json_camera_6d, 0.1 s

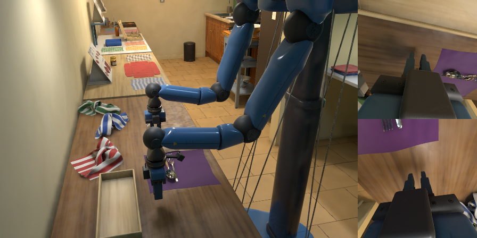R -110 75 1439, 2 91 42, -98 10 -17, 20. L -74 264 1055, 2 91 42, -20 -41 89, 18. Base. Camera 1540, -2 -91 -42
{"right": {"position": [-0.110, 0.075, 1.439], "rotation": [0.200, 0.406, -0.892, -0.980, 0.100, -0.175], "gripper": 0.020}, "left": {"position": [-0.074, 0.264, 1.055], "rotation": [-0.980, 0.102, -0.173, -0.200, -0.413, 0.889], "gripper": 0.018}, "base": [0.000, 0.000, 0.000]}

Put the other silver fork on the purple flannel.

{"right": {"position": [-0.122, 0.061, 1.473], "rotation": [0.201, 0.411, -0.889, -0.980, 0.098, -0.175], "gripper": 0.020}, "left": {"position": [-0.074, 0.264, 1.055], "rotation": [-0.980, 0.102, -0.173, -0.200, -0.412, 0.889], "gripper": 0.018}, "base": [0.000, 0.000, 0.000]}
